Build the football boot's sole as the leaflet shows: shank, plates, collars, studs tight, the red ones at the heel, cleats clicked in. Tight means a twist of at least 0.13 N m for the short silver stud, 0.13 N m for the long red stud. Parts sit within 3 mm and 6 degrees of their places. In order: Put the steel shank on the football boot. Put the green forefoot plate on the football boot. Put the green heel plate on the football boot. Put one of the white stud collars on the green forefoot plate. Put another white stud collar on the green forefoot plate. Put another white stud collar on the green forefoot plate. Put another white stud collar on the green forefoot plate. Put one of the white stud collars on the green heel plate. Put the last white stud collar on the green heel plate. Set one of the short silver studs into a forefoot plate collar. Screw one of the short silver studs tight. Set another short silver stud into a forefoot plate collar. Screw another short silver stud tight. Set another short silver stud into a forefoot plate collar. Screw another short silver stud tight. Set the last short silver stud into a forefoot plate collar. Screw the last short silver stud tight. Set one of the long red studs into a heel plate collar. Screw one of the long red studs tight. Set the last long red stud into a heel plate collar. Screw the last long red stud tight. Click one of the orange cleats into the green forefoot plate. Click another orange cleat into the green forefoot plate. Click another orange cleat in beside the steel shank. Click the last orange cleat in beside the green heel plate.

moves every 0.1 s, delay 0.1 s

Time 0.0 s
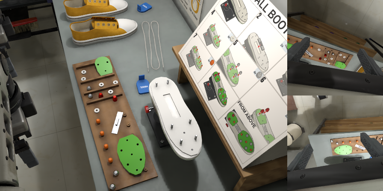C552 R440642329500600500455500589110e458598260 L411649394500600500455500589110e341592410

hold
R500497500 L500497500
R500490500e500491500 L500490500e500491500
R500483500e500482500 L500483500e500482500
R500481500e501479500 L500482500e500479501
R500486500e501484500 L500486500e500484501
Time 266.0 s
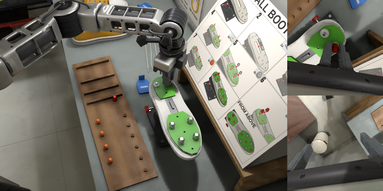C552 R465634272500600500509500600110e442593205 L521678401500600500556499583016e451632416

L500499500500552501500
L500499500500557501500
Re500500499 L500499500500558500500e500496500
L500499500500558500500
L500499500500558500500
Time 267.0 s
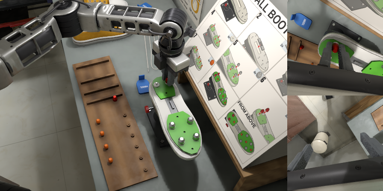C552 R465634272500600500509500600110e442593205 L520678401500600500545500411016e450632417

L501500500500558500500
L501499500500558500500
Re500500500 L501499500500558500500e500496500
L500499500500558500500
L500499500500558500500
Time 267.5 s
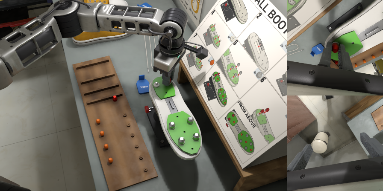C552 R465634272500600500509500600110e442593205 L520678401500600500440500420016e450631417

L500500499500558500500
L500500499500558500500
L500499499500559500500
L500499499500559500500
L500500500500558500500
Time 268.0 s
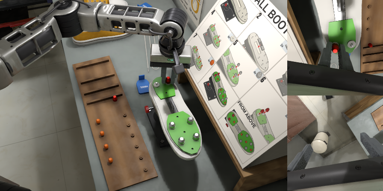C552 R465634272500600500509500600110e442593205 L520678401500600500402500518016e451631417

L500500500500558500500
L500500500500559500500
L501500500500557500500e499497499
Re502502500 L501500500500547500500
L500500500500534500500
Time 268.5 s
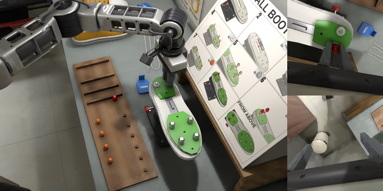C552 R465634272500600500509500600110e442592205 L520678401500600500471500596016e451631417

L500500500500518500500
hold
hold
L500500500500501500510
L500500500500501500509
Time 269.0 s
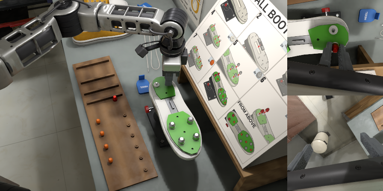C552 R465634272500600500509500600110e443593205 L521678401500600500502500600016e451631416

L500500500500500500500
hold
L500498500
L499489500
L497480500500498500500
L486477503500489500500
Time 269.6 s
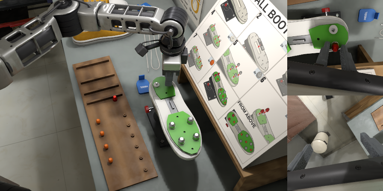C552 R465634272500600500509500600110e443593205 L521676401500600500503500600025e451630416

L474479507500478500500
L466488509500472500500
L464499509500470500500
L465507509500469501500
L467511508500469501500
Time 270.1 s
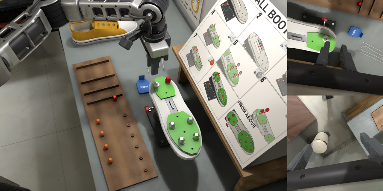C552 R465634272500600500509500600110e443593205 L506668404501600500463500593025e439629424

L470514508499469500500
L472517507499469500500
L473520507500469501500
L475523506500469501500
L478525506500469500500
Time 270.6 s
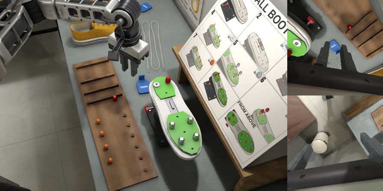C552 R465634272500600500509500600110e443593205 L490677408500600500417500556025e422631430

L481528505500469500500
L483531504500469500500
L485533504500470500500
L489536503500470500500
L492538502499472500500
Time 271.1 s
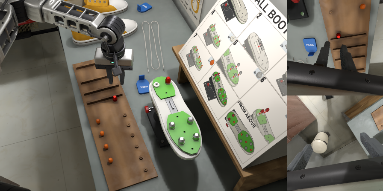C552 R465634272500600500509500600110e443593205 L479693411500600501400500500025e411631432

L496533501500482500500
L498524501500492499500
L500512500500498499500
hold
L500500500
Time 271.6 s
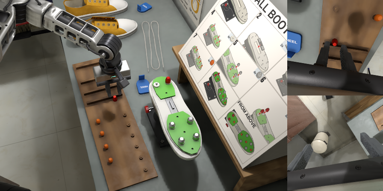C552 R465634272500600500509500600110e443593205 L477708412500600500404500471025e411632432

L500500500
L500501500
L500507499500498500500
L501514499500496500500
L501517500
L500515501
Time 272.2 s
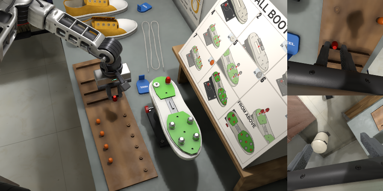C552 R465634272500600500509500600110e443593205 L477712411500600500405500468025e412632432

L499511500
L500507500
L500503500
L500501500
hold
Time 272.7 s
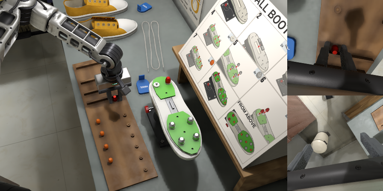C552 R465634272500600500509500600110e443593205 L477717411500600500405500468025e414633432

hold
L500500500500500500475
hold
hold
hold
L500494500
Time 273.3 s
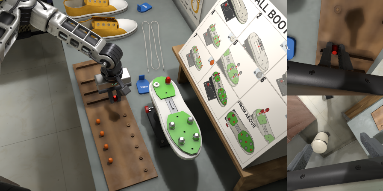C552 R465634272500600500509500600110e443593205 L477717411500600500405500468016e414633432

L500484500500499500500
L501473499500493500500
L502466499500482500500
L504464499500474500500
L506465497500471501500
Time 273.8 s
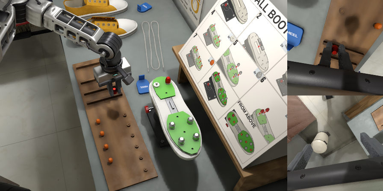C552 R465634272500600500509500600110e443593205 L478704411501600500413501450016e411632432

L509467496500470501500
L511469496500469500500
L513471495500469500500
L514473494500469500500
L516475493500469500500
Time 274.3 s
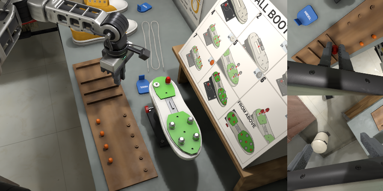C552 R465634272500600500509500600110e443593205 L483686409500600500455500411016e414631432

L518476493500469500500
L520478492500469500500
L522480491500470500500
Re500500500 L525482491500470500500e528497491
L527483490500469500500e529495489
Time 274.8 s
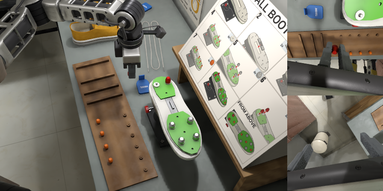C552 R465634272500600500509500600110e443593205 L494674404500600500513500401016e426632429

L530486488501469500500
L533492487501470500500
L529500488500477499500
L518509492500488499500
L509511497
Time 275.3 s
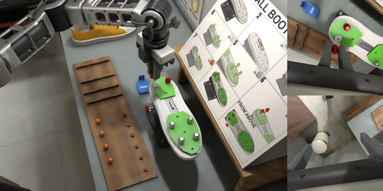C552 R465634272500600500509500600110e443593205 L510670398500600500560500420016e443631422

L503506499500499500500
hold
hold
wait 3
L501502501
L503504502
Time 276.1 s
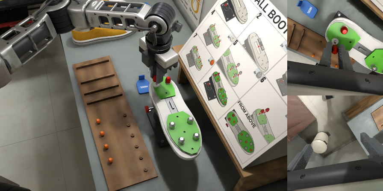C552 R465634272500600500509500600110e443593205 L512672398500600500561500421016e445632421

L503505502
L502505501
L500505500
L500505500
L500505500
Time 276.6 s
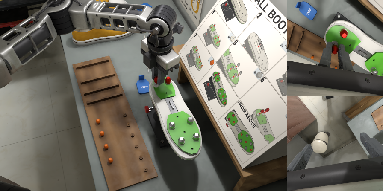C552 R465634272500600500509500600110e443593205 L513674398500600500561500421016e445632420

L500505500
L500505500
L500504500
L500502500
hold
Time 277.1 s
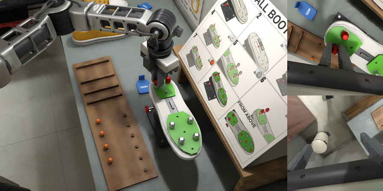C552 R465634272500600500509500600110e443593205 L512677398500600500561500421016e445633421

hold
L500501499500512499500
L501501499500527499500
L501501499500541500500
L501501498500552500500
L500501498499556500500
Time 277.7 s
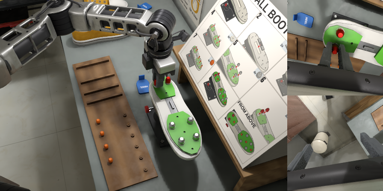C552 R465634272500600500509500600110e443593205 L513677398500600501528501404015e445633420

L500501498500557501500
L499501498500557500500e500496501
L499501498500557500500
L499500498500558500500
L499500499500558501500
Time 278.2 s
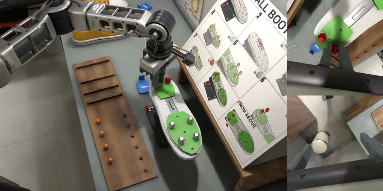C552 R465634272500600500509500600110e443593205 L512677397500600500428501431015e445633421

L498500499500557500500
L498500500500557500500
L498500500500557500500
L498500500500557500500
L499500501500558501500
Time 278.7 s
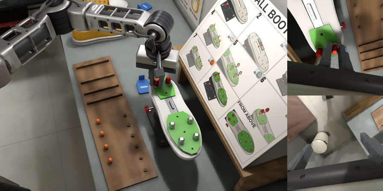C552 R465634272500600500509500600110e443593205 L511677397501600500406501533015e444633421

L499500501500558501500
L499500501500557500500e499497501
L500500501500555500500
L500500501500545500500
L500500501500533500510
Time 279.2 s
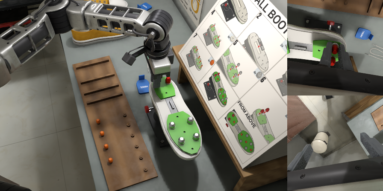C552 R465634272500600500509500600110e443593205 L511677398500600500485500599015e443633422

L500500500500518500507
L500500500501503500500
L500500500501488500500
L501500500500474500500
L501500499500459500500
